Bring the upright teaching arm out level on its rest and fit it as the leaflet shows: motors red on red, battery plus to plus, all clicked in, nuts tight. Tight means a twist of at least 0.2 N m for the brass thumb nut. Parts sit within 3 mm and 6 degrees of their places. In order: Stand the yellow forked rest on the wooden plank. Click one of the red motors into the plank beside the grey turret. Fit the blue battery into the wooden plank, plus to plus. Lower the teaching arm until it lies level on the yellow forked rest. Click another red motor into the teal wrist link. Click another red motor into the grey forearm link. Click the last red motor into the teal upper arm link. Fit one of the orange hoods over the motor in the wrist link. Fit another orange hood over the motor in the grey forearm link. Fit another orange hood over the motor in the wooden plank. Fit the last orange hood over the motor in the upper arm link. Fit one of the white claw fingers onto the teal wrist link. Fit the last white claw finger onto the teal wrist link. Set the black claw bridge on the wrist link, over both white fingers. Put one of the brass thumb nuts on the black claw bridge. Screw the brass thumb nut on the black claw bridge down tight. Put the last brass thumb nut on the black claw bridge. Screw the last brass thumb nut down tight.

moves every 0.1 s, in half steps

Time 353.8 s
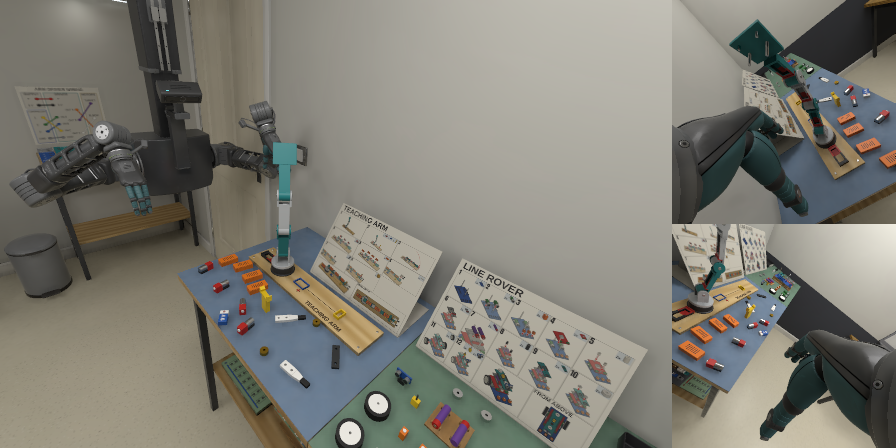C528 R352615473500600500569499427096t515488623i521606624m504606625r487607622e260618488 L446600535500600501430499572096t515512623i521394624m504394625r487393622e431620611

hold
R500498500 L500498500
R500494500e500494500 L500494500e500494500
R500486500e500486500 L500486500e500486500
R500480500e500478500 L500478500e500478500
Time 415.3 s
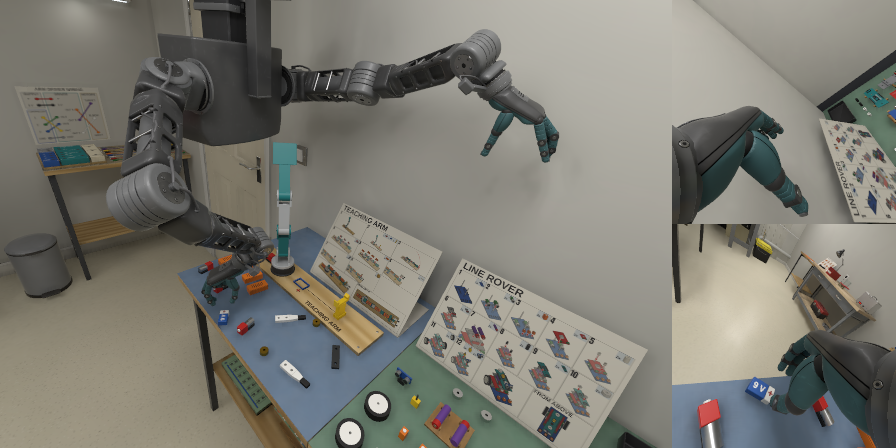C528 R428668427500600500401500485038t515520624i524573625m507573625r490540566e420562377 L599536415525596515416514552096t515512623i521394624m504394625r487393622e521513498

R500502500
R501512494
R503526488
R503538488
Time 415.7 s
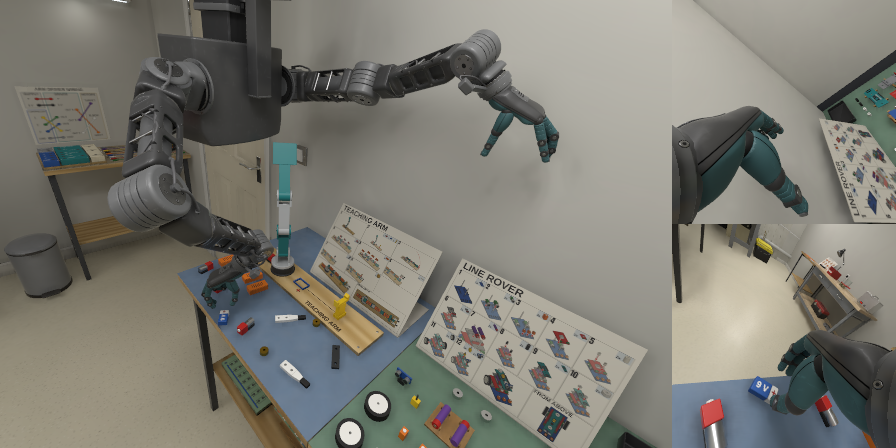C528 R428671426500600500401500485038t515520624i524573625m507573625r490540566e420563377 L599536415525596515416514552096t515512623i521394624m504394625r487393622e521513498

R503544488
R504542492
R502536496
R500522500
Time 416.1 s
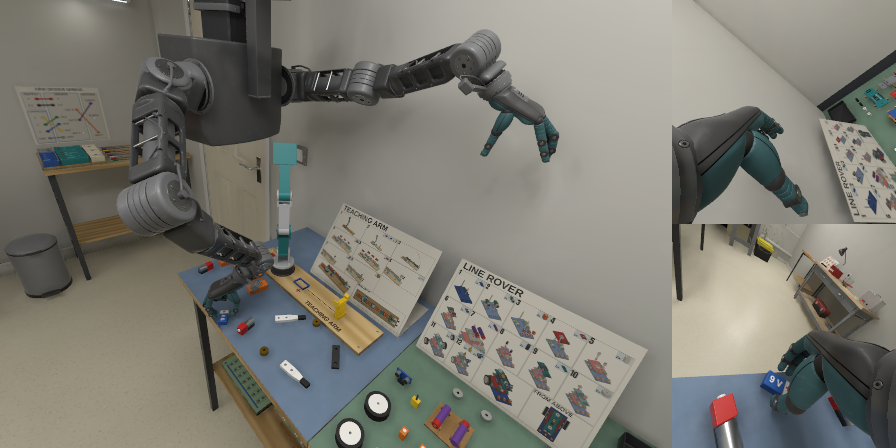C528 R429679424500600500401500485038t515520624i524573625m507573625r490540566e421567380 L599536415525596515416514552096t515512623i521394624m504394625r487393622e521513498

hold
hold
hold
Rt500504500i500495500m499496500
hold
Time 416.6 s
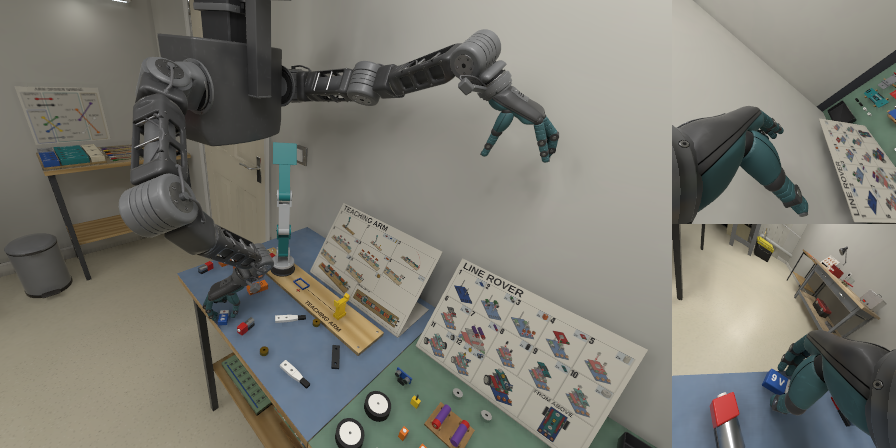C528 R429680424500600500401500485037t515521624i524572625m507573625r490540566e421568380 L599536415525596515416514552096t515512623i521394624m504394625r487393622e521513498

Rt500504500i500495500m500496500
Rt500504500i500495500m500496500
Ri500495500m500496500
Rt500503500i500495500m500496500
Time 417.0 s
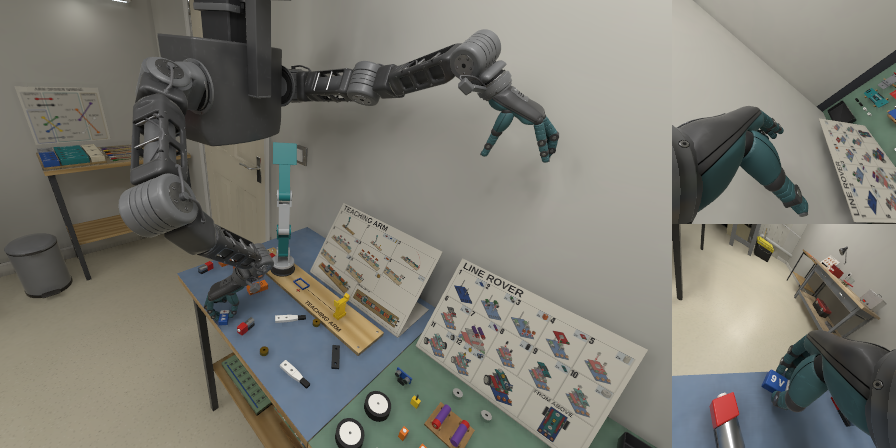C528 R429680424500600500401500485026t515526624i524565625m506567625r490540566e421568380 L599536415525596515416514552096t515512623i521394624m504394625r487393622e521513498

Rt500504500i500499500m500496501
Rt500499500m500496501
Rt500506499i499496499m500498499
Rt501515496i499491498m500495497r500500497
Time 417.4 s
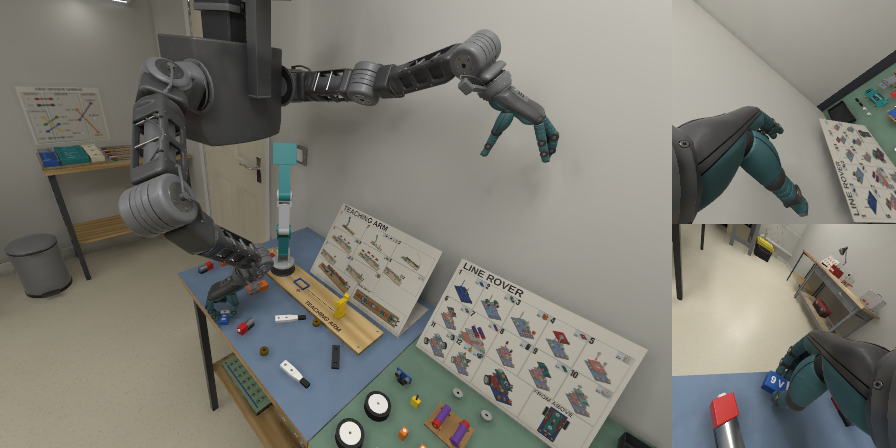C528 R429680424500600500401500485023t515526624i524564625m506565625r490540566e421568380 L599536415525596515416514552096t515512623i521394624m504394625r487393622e521513498

Rt502524492i498488496m499491495
Rt502522493r500500497
R500494500t503522493i498488496m499490496r500500497
R500476500r500500497
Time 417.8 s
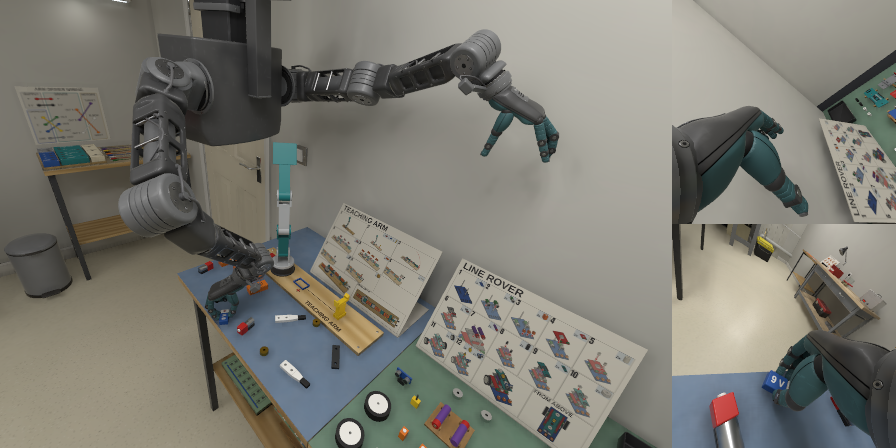C528 R429679424500600500401500485021t515528624i523563625m506564625r490540562e421568380 L599536415525596515416514552096t515512623i521394624m504394625r487393622e521513498

R509462506500510500500r500500497
R523456517500532500500
R540464530500550500500t502522493r500501497
R549478538500562500500
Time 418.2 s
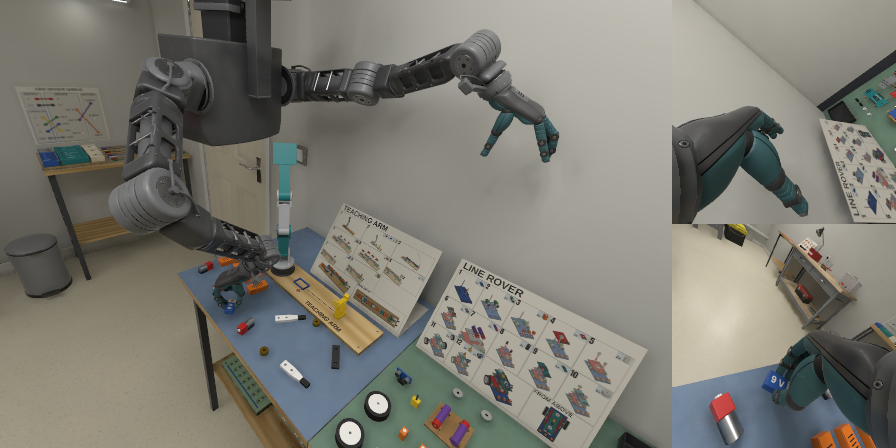C528 R433672427500600500400500505021t515528624i523563625m506564625r490541559e419565378 L599536415525596515416514552096t515512623i521394624m504394625r487393622e521513498

R551492541500568500500
R553496543500568500500m500490496r500501498e499510506
R551496541501568502500e498508504
R554496542500568500500
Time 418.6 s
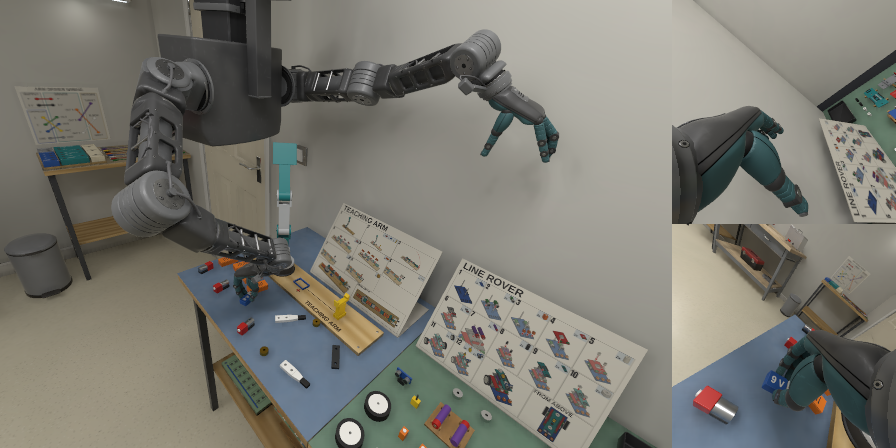C528 R445670437500600500417500556021t515528624i523563625m506564625r490542556e419566379 L599536415525596515416514552096t515512623i521394624m504394625r487393622e521513498

R551498541500568500500
R550498543500568500500
R551496541502568499500
R551496541502568499500
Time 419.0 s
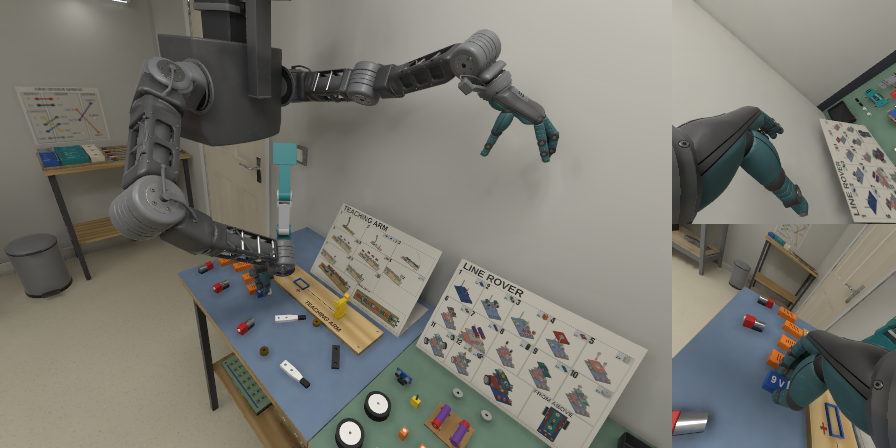C528 R456670446500600500453500588021t515528624i523563625m506564625r490542556e416569380 L599536415525596515416514552096t515512623i521394624m504394625r487393622e521513498

R551496541500568500500e490508503
R553496543499568498500e492506503
R551496544499568498500e494508505
R550498543500568500500
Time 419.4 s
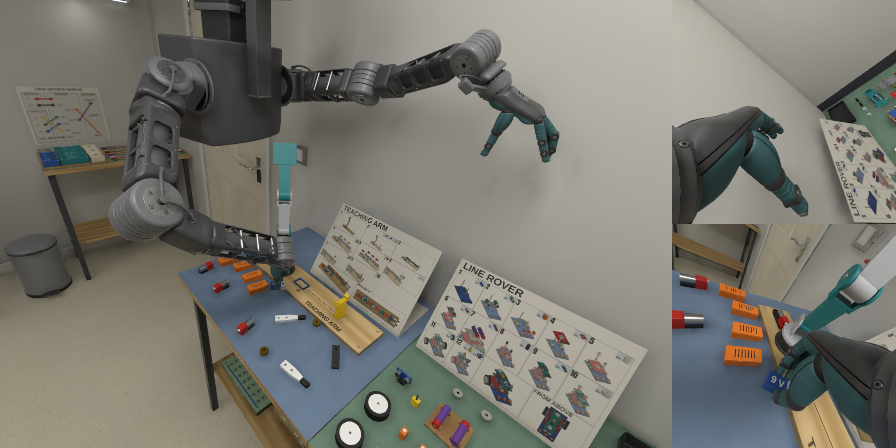C528 R467669454499600500500500600021t515528624i523563625m506564625r490542556e415571381 L599536415525596515416514552096t515512623i521394624m504394625r487393622e521513498

R551496541502568499500
R551496541500568497500
R550496543499568498500
R551496547499568498500
